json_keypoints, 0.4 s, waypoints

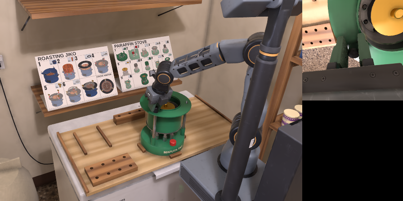R 378 204 269, 31 0 -95, -1 -100 0, 21. Base. Camera -493 789 925, 72 -47 -52, -52 -85 5
{"arm": {"points": [339.9, 204.3, 383.0, 377.7, 224.7, 269.1, 377.3, 183.8, 269.0]}, "base": [0.0, 0.0, 0.000]}

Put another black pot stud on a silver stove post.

{"arm": {"points": [339.7, 205.3, 381.9, 377.7, 232.4, 267.9, 377.2, 176.5, 268.1]}}
